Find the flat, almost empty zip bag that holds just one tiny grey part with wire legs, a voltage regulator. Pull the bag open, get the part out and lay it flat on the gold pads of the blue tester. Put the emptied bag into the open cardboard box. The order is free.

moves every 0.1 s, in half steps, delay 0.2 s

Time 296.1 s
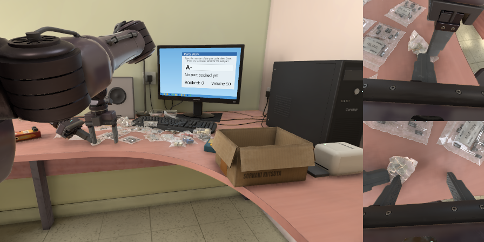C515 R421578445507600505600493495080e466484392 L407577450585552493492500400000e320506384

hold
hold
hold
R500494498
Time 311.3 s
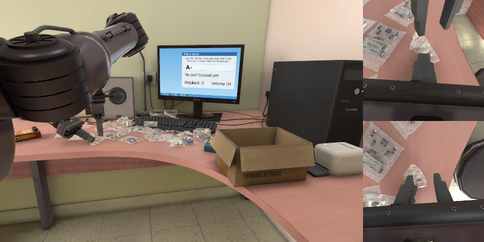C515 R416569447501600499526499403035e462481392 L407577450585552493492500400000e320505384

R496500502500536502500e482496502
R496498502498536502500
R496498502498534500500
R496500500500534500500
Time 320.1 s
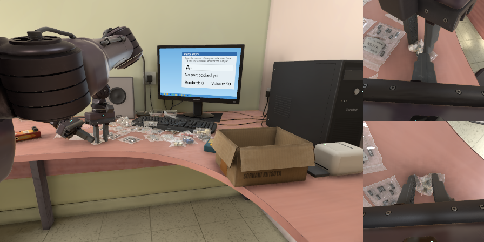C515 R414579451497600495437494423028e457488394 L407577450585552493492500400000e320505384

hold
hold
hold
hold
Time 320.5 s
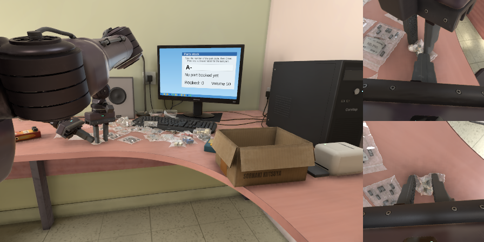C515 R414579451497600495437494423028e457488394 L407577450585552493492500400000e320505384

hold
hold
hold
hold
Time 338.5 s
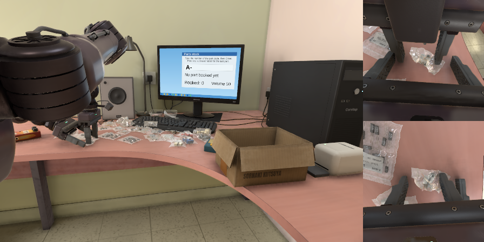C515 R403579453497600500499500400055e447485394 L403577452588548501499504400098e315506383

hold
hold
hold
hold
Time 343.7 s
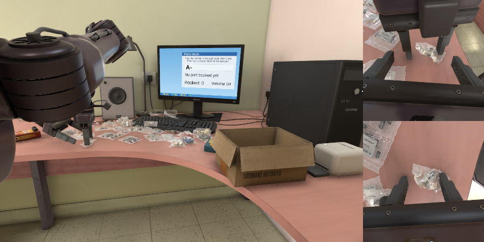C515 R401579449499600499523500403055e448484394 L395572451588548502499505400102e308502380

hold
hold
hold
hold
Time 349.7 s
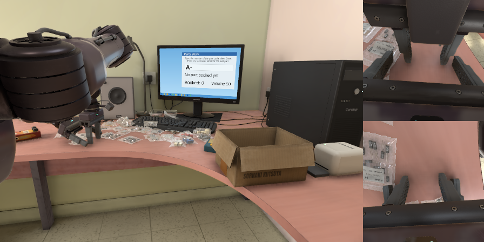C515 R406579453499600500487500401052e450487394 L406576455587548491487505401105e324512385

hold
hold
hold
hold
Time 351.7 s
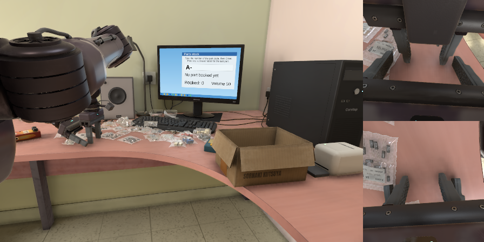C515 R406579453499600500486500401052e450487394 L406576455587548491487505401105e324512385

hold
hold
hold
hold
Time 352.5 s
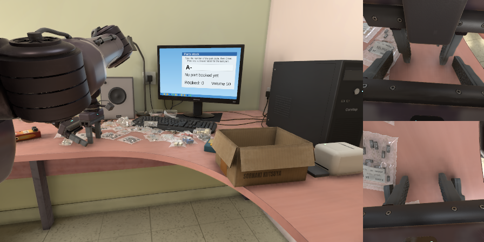C515 R406579453499600500486500401052e450487394 L406576455587548491487505401105e324512385

hold
hold
hold
hold
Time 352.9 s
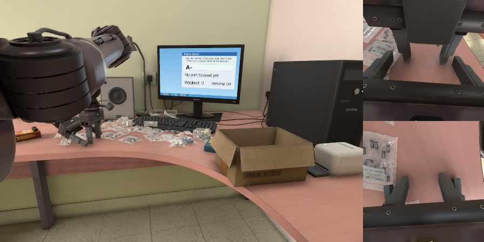C515 R406579453499600500486500401052e450487394 L406576455587548491487505401105e324512385

hold
hold
hold
hold
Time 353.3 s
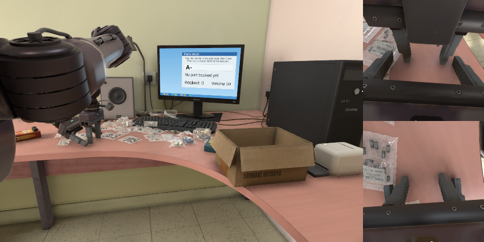C515 R406579453499600500486500401052e450487394 L406576455587548491487505401105e324512385

hold
hold
hold
hold
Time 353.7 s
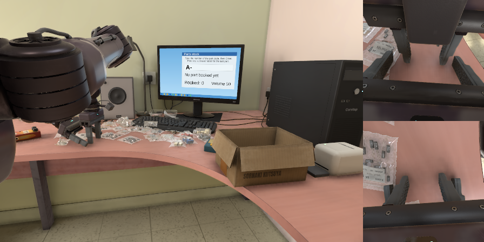C515 R406579453499600500486500401052e450487394 L406576455587548491487505401105e324512385

hold
hold
hold
hold
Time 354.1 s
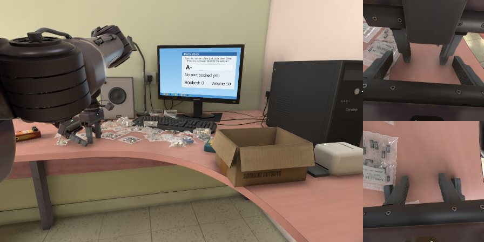C515 R406579453499600500486500401052e450487394 L406576455587548491487505401105e324512385

hold
hold
hold
hold
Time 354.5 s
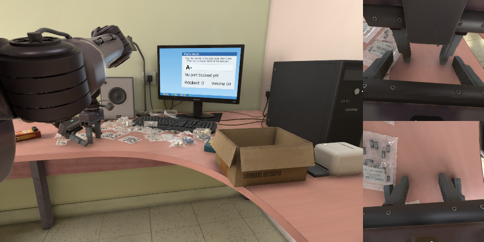C515 R406579453499600500486500401052e450487394 L406576455587548491487505401105e324512385

hold
hold
hold
hold
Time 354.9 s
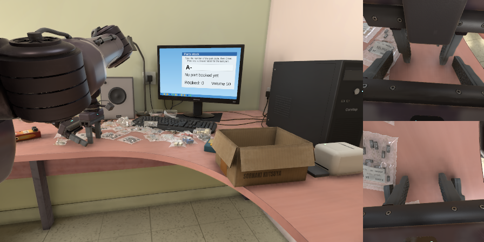C515 R406579453499600500486500401052e450487394 L406576455587548491487505401105e324512385

hold
hold
R519486496
R535476496500500502540
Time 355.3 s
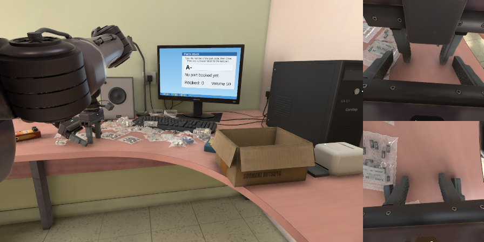C515 R406579453499600500487500401052e450487394 L406576455587548491487505401105e324512385

R531478495503500512540
R519486494504500523540
R513490493505500529540
R509492493504500533535
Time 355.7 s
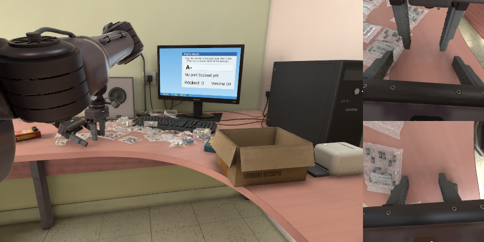C515 R412574453487599502486500401072e463485393 L406576455587548491487505401105e324512385

R507492495504500533500e570516482
R505492494504500533500
R505492492504498533500
R505492494505498531500
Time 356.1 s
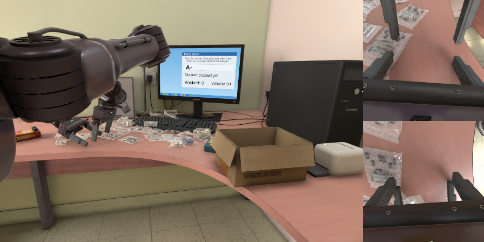C515 R413573452466594505486500401100e481488388 L406576455587548491486505401105e324512385

R502492496502500518500
hold
R498498498
hold
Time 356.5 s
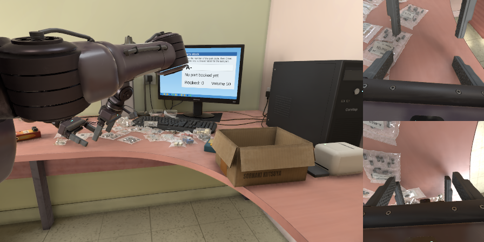C515 R414572451452588506487500401100e489492384 L406576455587548490486505401105e324512385

hold
hold
hold
hold
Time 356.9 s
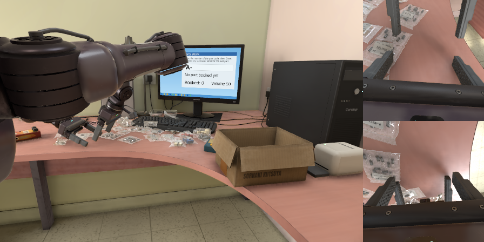C515 R414572451452588506487500401100e489492384 L406576455587548490486505401105e324512385

hold
hold
hold
hold
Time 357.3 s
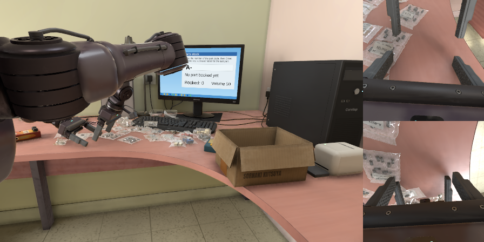C515 R414572451453588506487500401100e489492384 L406576455587548490486505401105e324512385

hold
hold
hold
hold
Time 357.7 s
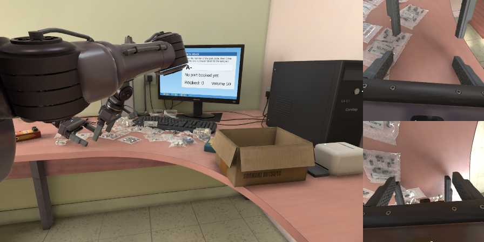C515 R414572451453588506487500401100e489492384 L406576455587548490486505401105e324512385

hold
hold
hold
hold
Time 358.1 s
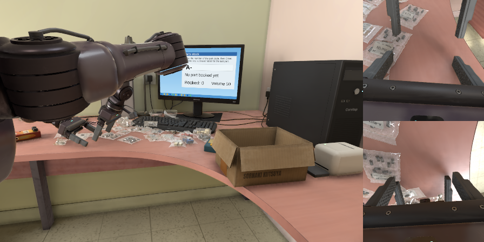C515 R414572451453588506487500401100e489492384 L406576455587548490486505401105e324512385

hold
hold
hold
hold
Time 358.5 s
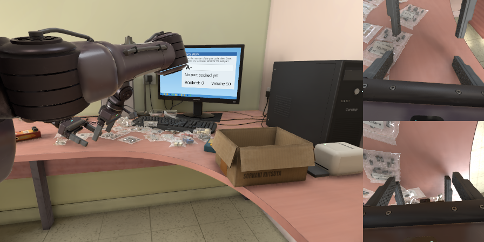C515 R414572451453588506487500401100e489492384 L406576455587548490486505401105e324512385

hold
hold
hold
hold
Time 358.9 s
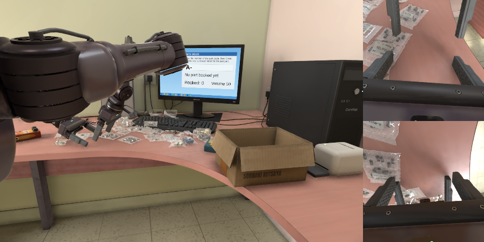C515 R414572451453588506487500401100e489492384 L406576455587548490486505401105e324512385

hold
hold
hold
hold
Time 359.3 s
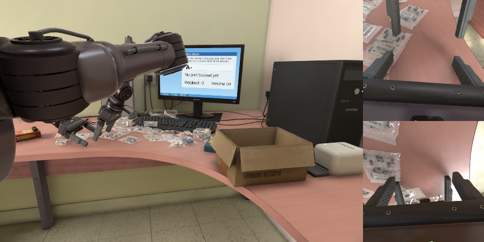C515 R414572451453588506487500401100e489492384 L406576455587548490486505401105e324512385

hold
hold
L498496496
R506498499 L496466496502498500500
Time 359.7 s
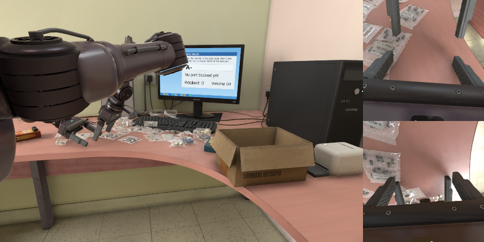C515 R414572451453588506487500401100e489492384 L406576455587548490486505401105e324512385

R512498499 L493434493502494502460
R516498498 L483440486500482504460
R516498498 L474466479495470506460
L468480476493466505460
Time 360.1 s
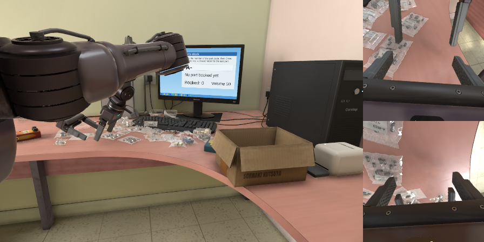C515 R418572451452588506487500401100e490492384 L404566453587550499496504400092e316501383

L468486476493466505465e439472471
L470490477496466504500e441486469
L470492477498466504460
L473494475500464500460
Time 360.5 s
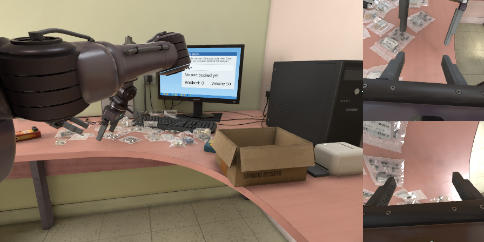C515 R418572452452588506487500401100e490492383 L398564448583553517520501402065e301493376

L475500475503464494460e451510468
L476502477503466492462e451528468
L476506477505466494500
L476506477505466494500
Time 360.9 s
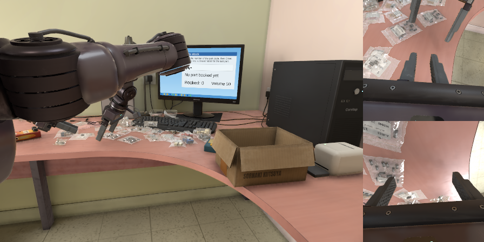C515 R418572452452588506487500401100e490492383 L392564443577550540546500411009e290494368

L477504475505464492500
L478504477505464492500
R494498497500500498460 L480508480505466494500
R460496500500500486460 L482508484507466495500
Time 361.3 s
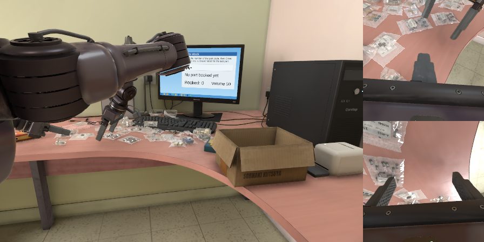C515 R418572452453588506487500401100e490492383 L387565438563544563571501429000e283498362

R425492504497498473460e398470547 L481508486507464493500
R407490504496498467462e368466550 L479508488511466493500
R407490504496498467500e353474538 L483508488515468494500e513548510
R412498498496498465500 L487508489517468496500e518564516
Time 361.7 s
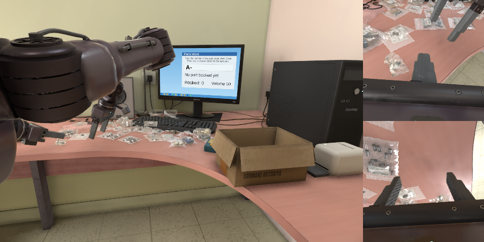C515 R402571452471596503488500401060e473487391 L383567435546537581587501450000e282504362

R420504495498496464500 L491508491517468496500e535560528
R430506494498496468500 L493506493515470496500e543556529
R440508493497496472500 L494506495513474495500e547564525
R448504494498496478500 L494506497513476495500e552566522
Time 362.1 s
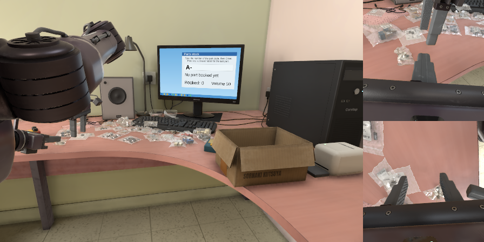C515 R386572452493600500490500400056e437486393 L381569433529527592595502469000e289517367

R468498494 L494506495515472496500e568586518
R490496497502500498500 L499506492515472496500e568618489
L503504492512476497500e540636444
L494502495510480499500e525624422
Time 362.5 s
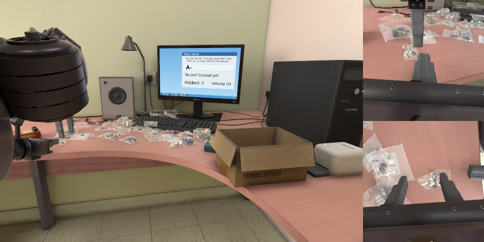C515 R379572452504600500492500400056e418491388 L380572432509517598600501490000e301537368

L488502497510484499500e524596426
L492502497510486497500e529576435
L496502498506490499500e525546459
hold
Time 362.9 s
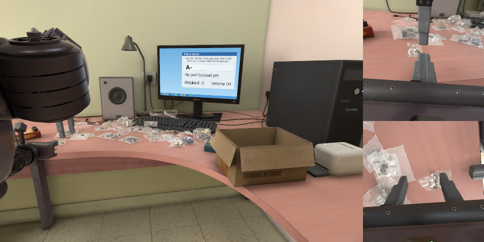C515 R379572452504600500492500400056e418491388 L378572432498512599600500502000e308560352

L502498498502498500500
hold
hold
R503498494
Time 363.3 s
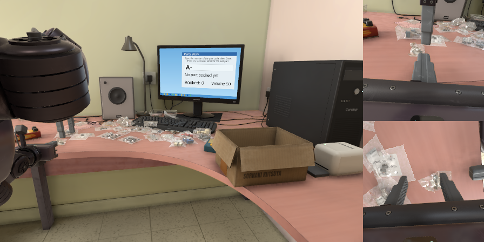C515 R379572452504600500492500400056e418491388 L378573432496510599600500504000e310562350

hold
hold
hold
hold
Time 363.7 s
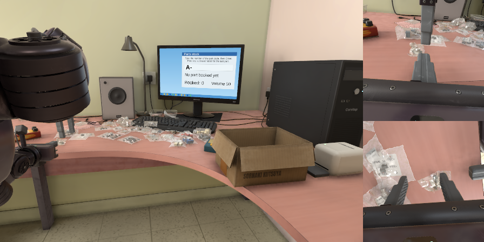C515 R379572452504600500492500400056e418491388 L378573432496510599600500504000e310562351

hold
hold
hold
hold
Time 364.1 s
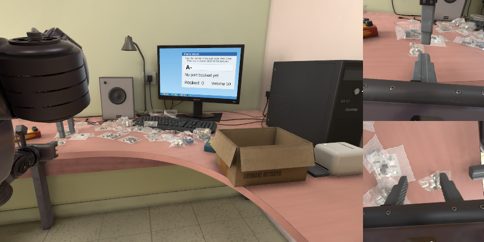C515 R379572452504600500492500400056e418491388 L378573432496510599600500504000e309562351

hold
R502500498500494502494 L499500512502496500500e507508491
R500500500500486502500 L495502524502492500500e520518484
R502500502500484502500 L495502526502490500500e526522485
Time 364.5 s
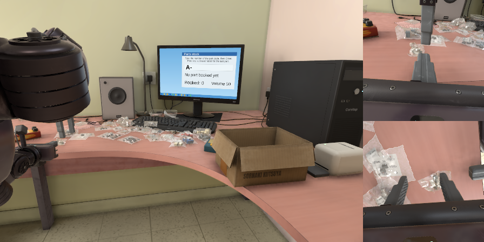C515 R379572452503600500495500400056e418491388 L377573434494510599600500506000e310563350

R500500502500486504500 L495502526504490500500e530520487
R500500502502486504500 L493502525504490500500e529516491
R500500500502486502500 L496502522502490500500e527512495
R502498500500492502500 L498508514e521510494
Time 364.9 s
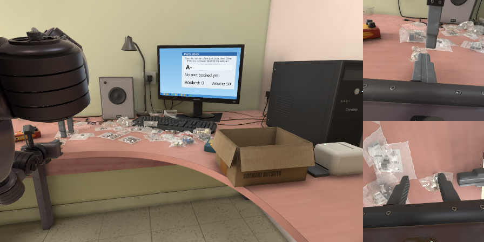C515 R378573453501600500505500400050e419491388 L376574439487508599599499513000e316567347

L499510508e509508489
L500508502e507508489
L500506498e505508489
L500504498e505508489
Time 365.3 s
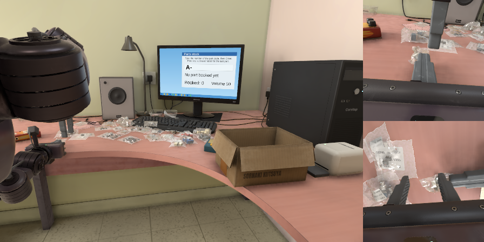C515 R378573454500600500509500400050e419491388 L376576442484508598599499516000e319569344

L502502498e507508489
hold
R502500496
hold
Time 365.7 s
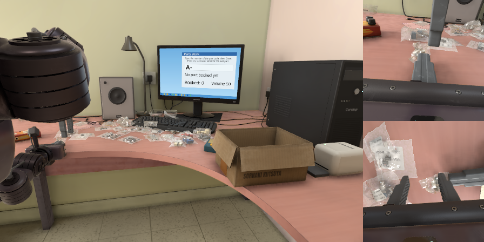C515 R378573454500600500509500400050e419491388 L375577442484507598599499516000e320571342

hold
hold
hold
R503498494 L500500498
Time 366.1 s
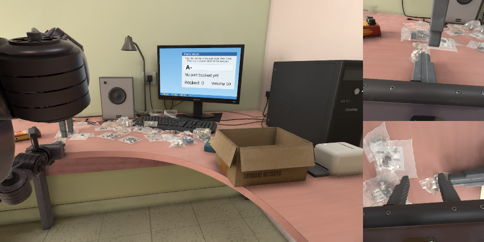C515 R378573454500600500509500400050e419491388 L375577442484507598599499516000e320571342

hold
R504498496
hold
hold
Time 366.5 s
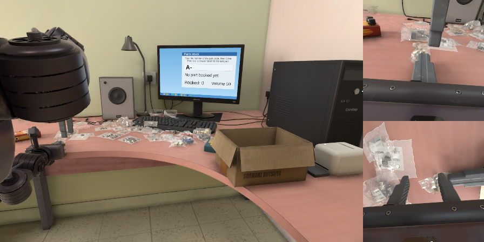C515 R378573453500600500509500400050e419490388 L375577442484507598599499516000e320571342

hold
hold
R499500492500498500500 L501500494
R497500488500496500500 L499500490
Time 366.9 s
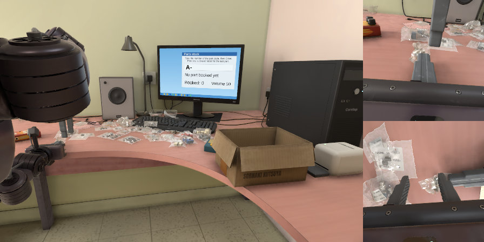C515 R378573453500600500509500400050e419490388 L375577442484507598599499516000e320571342

R498500486500494500500 L497500490
R496502485 L495500489
R495502487502496500500 L495500489
R497500490502496500500 L497500490
